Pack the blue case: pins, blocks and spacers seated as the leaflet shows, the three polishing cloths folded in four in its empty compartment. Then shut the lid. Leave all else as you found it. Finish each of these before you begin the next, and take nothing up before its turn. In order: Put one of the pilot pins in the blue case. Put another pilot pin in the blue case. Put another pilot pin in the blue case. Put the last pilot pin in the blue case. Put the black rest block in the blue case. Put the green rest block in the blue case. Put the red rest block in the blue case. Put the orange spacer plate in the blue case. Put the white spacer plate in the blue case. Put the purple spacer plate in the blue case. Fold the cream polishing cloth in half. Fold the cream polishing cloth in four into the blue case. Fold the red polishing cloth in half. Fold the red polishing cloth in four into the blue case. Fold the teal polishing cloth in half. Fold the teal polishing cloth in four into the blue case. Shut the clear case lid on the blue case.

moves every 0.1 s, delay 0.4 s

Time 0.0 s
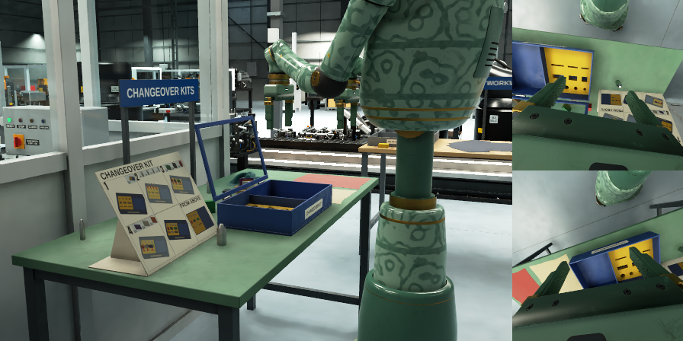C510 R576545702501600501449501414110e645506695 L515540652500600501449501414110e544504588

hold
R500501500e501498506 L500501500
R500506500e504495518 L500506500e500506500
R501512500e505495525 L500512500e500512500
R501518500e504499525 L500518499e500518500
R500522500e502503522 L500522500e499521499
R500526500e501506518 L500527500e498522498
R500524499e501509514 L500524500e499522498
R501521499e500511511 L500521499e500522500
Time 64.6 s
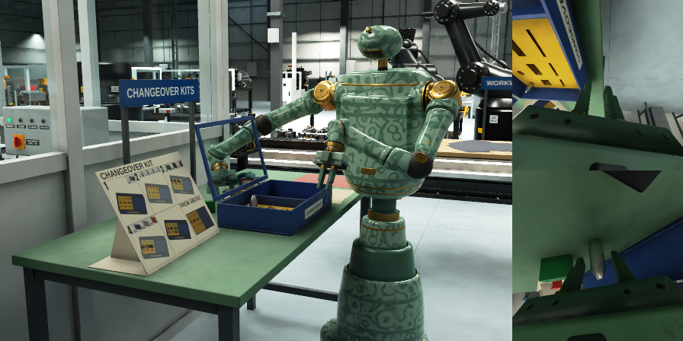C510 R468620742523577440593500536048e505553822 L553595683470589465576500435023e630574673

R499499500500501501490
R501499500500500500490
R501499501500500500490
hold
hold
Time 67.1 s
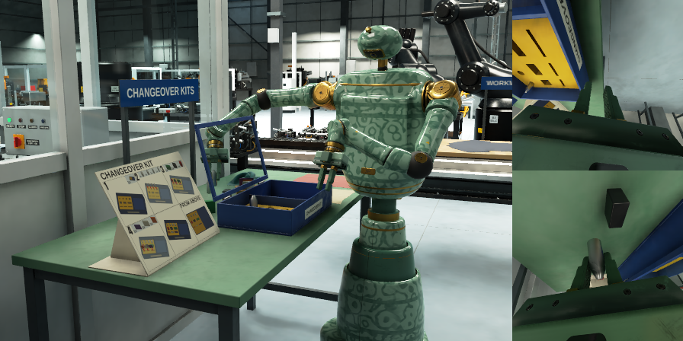C510 R453603769498584446600500496025e506525839 L553595683470589465576500435023e630574673

R487494526504511499500
R487494526504511499500
R487494527504511499500
R488494527504511499500
R490494527504512498500
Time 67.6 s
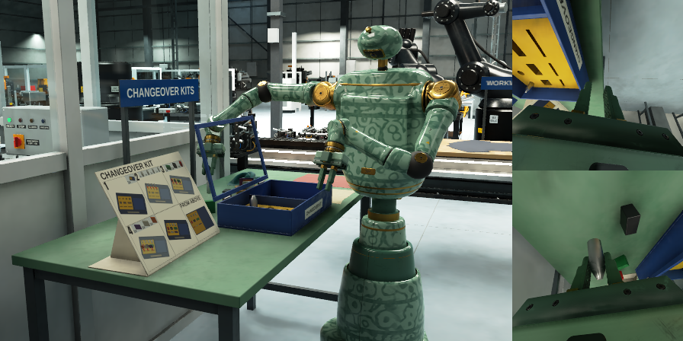C510 R445599784488587453597500474025e507517841 L553595683470589465576500435023e630574673

R491494528504512498500
R492495528505513498500
R494495528505513497500
R497495528505513497500
R500496527505512496500
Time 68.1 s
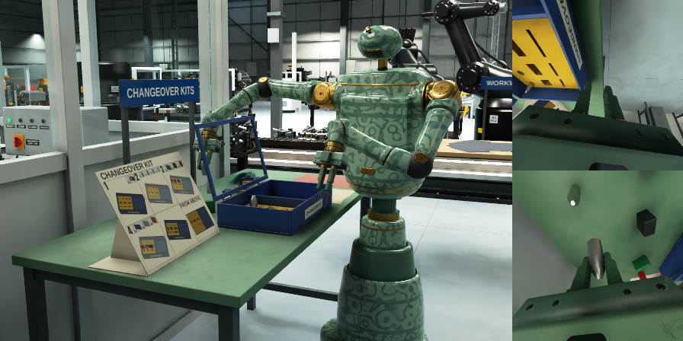C510 R438597798481591463589500454025e508513841 L553595683470589465576500435023e630574673

R503496525505512496500
R507497523505512495500
R512497522506512495500
R516498520506512494500
R521499517505511493500
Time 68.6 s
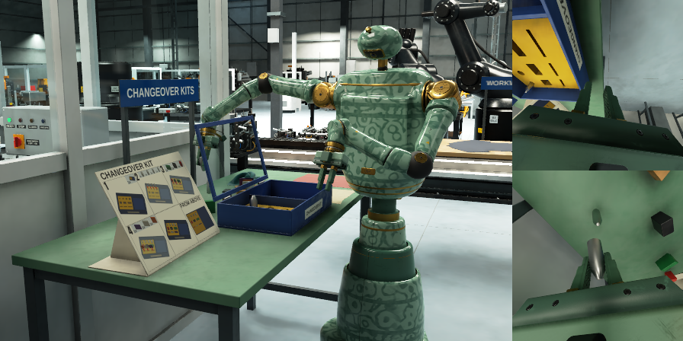C510 R436595812479594475577500436025e509508841 L553595683470589465576500435023e630574673

R526501513505509493500e505487501
R528502509505508493500
R529502506504507493500
R528502504504505494500
R526502501503504495500
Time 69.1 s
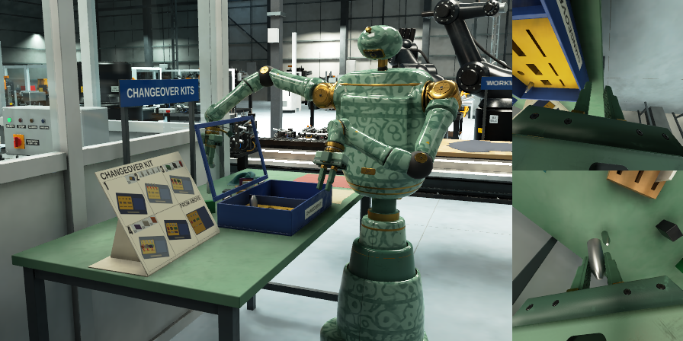C510 R443594823485598488561500421025e510500840 L553595683470589465576500435023e630574673

R523502500502503496500
R519501499502502496500
R514501499
R510500499501501498500
hold
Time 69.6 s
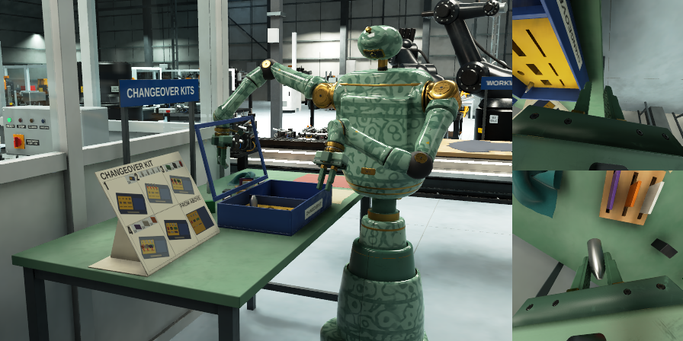C510 R458596826495600497551500414025e512493839 L553595683470589465576500435023e630574673

R502499500
hold
hold
hold
L501498500
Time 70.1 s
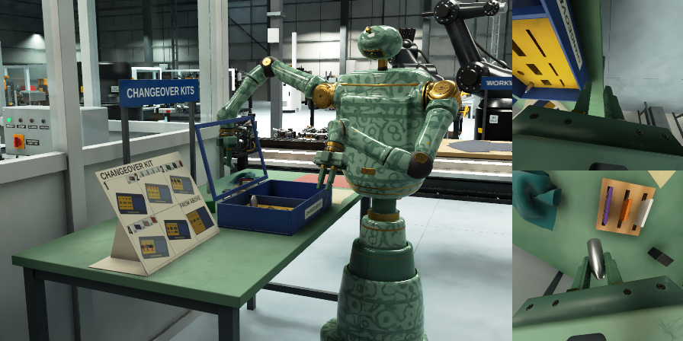C510 R464597825499600500549500413025e513490838 L553595683470589465576500435023e630574673

Re499499500 L501496500e501498503
Re498499501 L500493500e501495505
R501500500e497498502 L500491500e501493505
Re497499502 L501489501e501491504
R500499500e497498502 L501486500e502489505
Re497497502 L501484500e502486505
Re497497503 L500483500e502484506
Re497498504 L500482500e502483506
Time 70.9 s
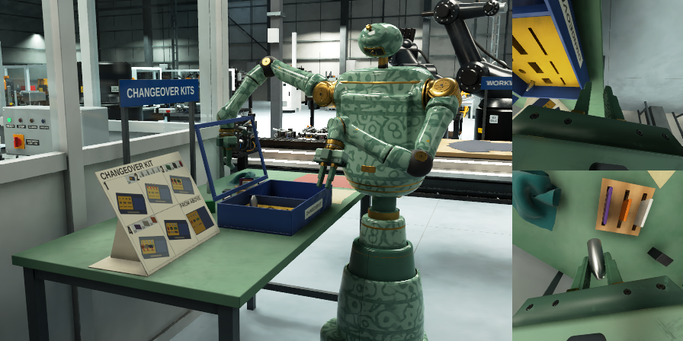C510 R464597825499600499549500413025e512490838 L553593683470589465576500435023e630572675

Re497498504 L501480500e502482506
Re498499504 L501479500e502482506
R501499500e498499504 L501478500e501482507
Re499500504 L500478500e501482507
Re500500505 L500478501e501482508
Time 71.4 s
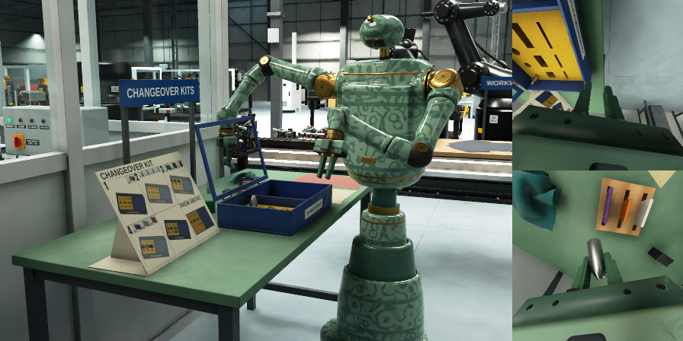C510 R464597825499600499549500413025e510489840 L552584683470589465576500435023e631564678

Re501501505 L501478501e501482508
Re502502505 L501477500e501482508
R501499499e502503505 L501478500e501482508
Re503503505 L500480500e501483509
R501498500e504504505 L500481500e501483509
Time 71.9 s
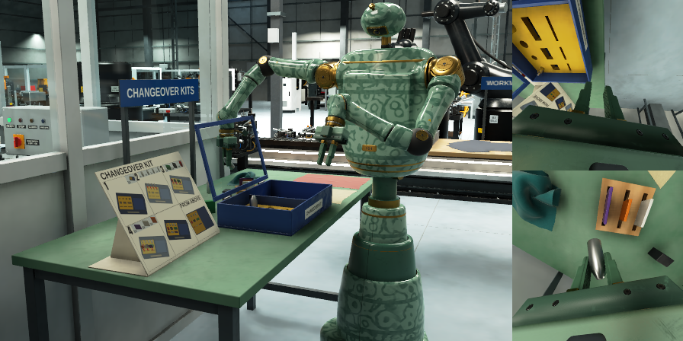C510 R464598826499600499549500413025e509489842 L552574683470589465576500435023e632554682

R501498499500499500500e505504504 L501482500e502483509
Re504503502 L501483500e502486509
Re503502501 L501486500e501490510
R500498499e503501500 L500488500e500493511
Re502501500 L500489499e499495511
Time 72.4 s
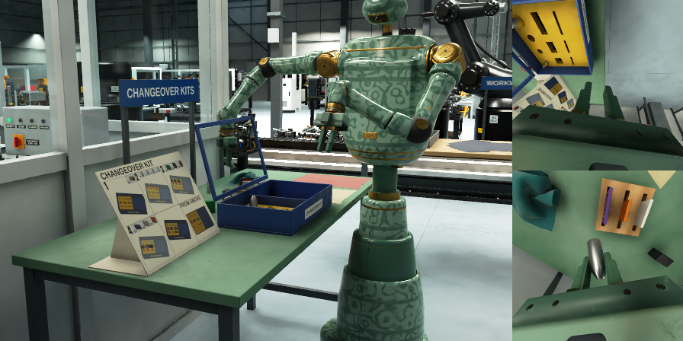C510 R464598826499600500549500413025e511491845 L552561683470589465576500435023e632545686

L501492500e499498512
L501494500e499501513
Le499503513
hold
hold
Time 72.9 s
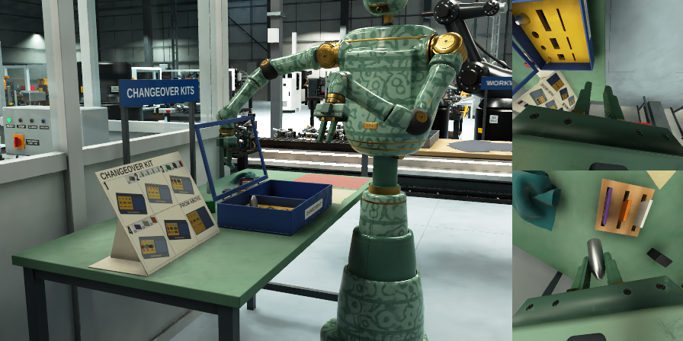C510 R464597825500600499549500413025e513493846 L552555683470589465576500435023e632539691

hold
hold
Re504505504
Re507509506
Re509511507
Re510514507
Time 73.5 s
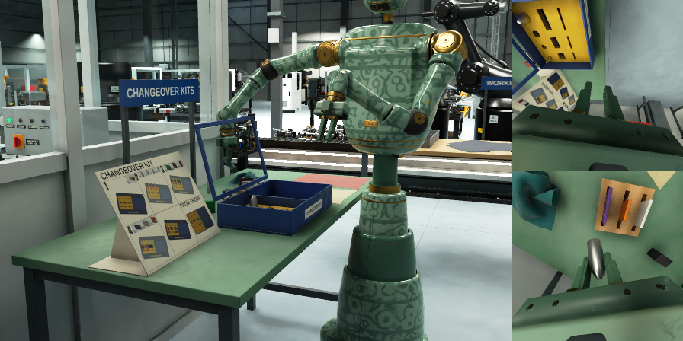C510 R464597825499600499549500413025e513493845 L553553683470589465576500435023e632540696

Re512518507
Re514521507
R500499499e516525505
Re517528502
Re518530499
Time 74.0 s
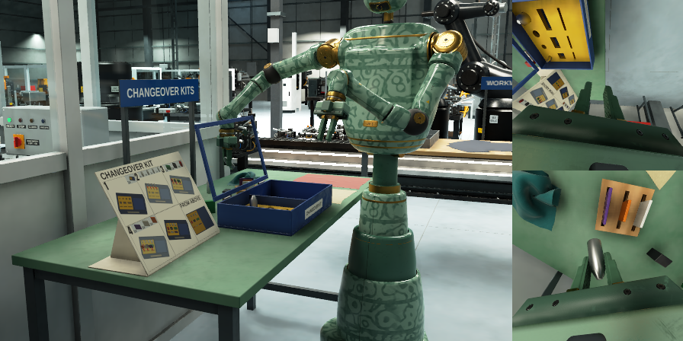C510 R464597825500600499550500413025e517498848 L553553683470589465576500435023e632540696

R500499499e519531496
Re516531492
Re511521493
hold
hold
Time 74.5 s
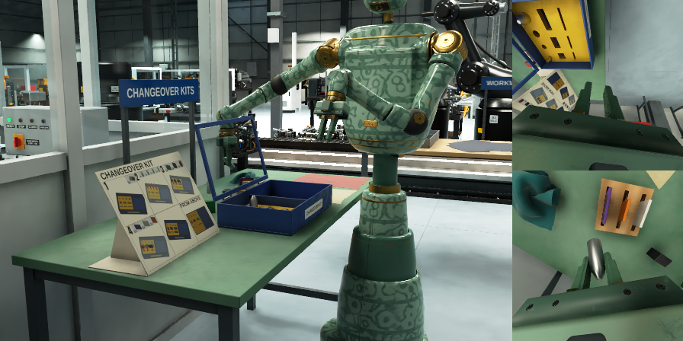C510 R464597825500600499550500413025e525512850 L553553683470589465576500435023e632540696

hold
R504499499499501501500
R508500498499501502500
R513502497499501502500
R516502495498501503500
